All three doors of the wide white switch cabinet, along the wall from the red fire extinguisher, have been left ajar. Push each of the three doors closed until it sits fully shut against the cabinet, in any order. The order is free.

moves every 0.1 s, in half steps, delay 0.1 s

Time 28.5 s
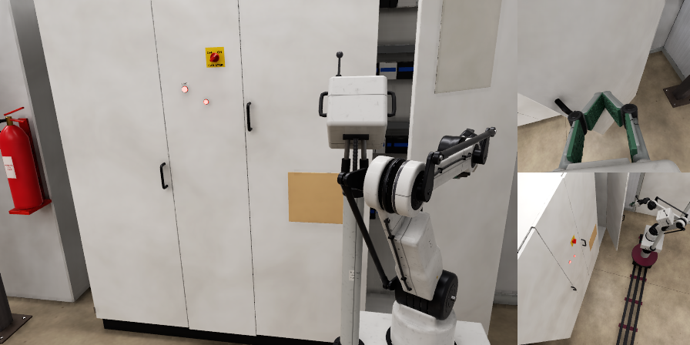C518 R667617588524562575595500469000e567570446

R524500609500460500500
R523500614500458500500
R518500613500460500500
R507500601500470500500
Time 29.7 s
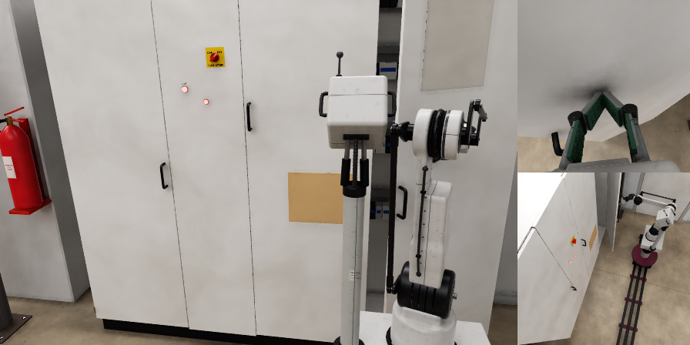C518 R665617638502563578600500498000e601553481

R480500616500512500500
R486500614500512500500
R489500609500512500500
R495500600502512500500
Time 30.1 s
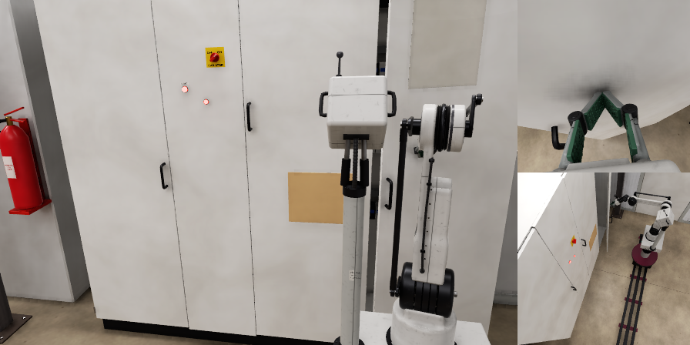C518 R661617657507563578600500491000e608553494

R496500589502510500500
R501498576502508500500
R503498565500508500500
R505500554
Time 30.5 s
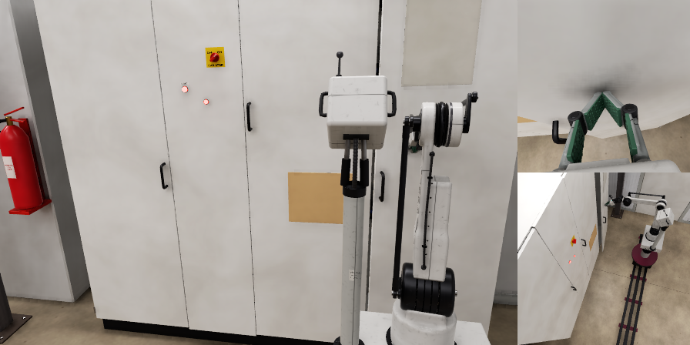C518 R660617673512562577599500484000e612554507

R503500547500504500500
R505500540502504500500
R504500534
R505500530500504500500
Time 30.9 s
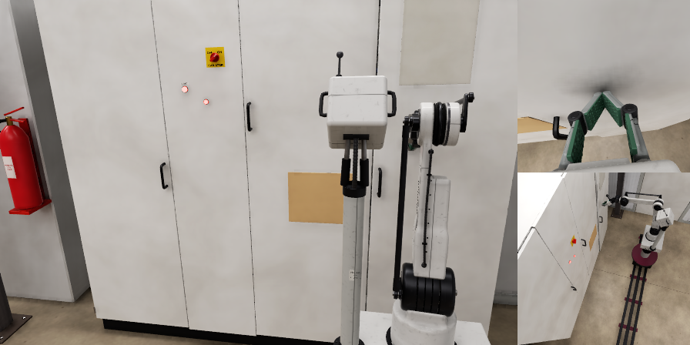C518 R661617682515562577598500481000e614555514

R504500524
R502500516
hold
hold
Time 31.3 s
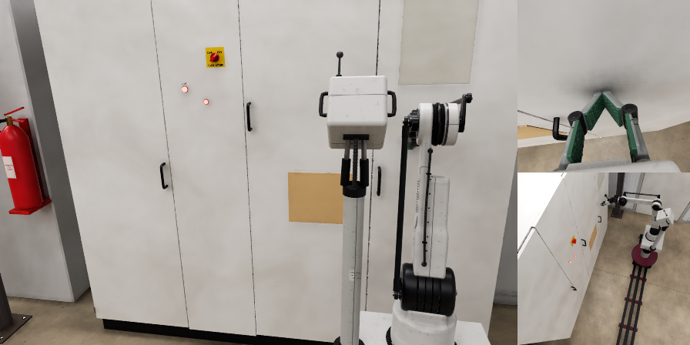C518 R662617686516563576598500480000e615556518

R495500481502500500540
R489500453502500500540
R482500416502500500540
R477498394500500500540
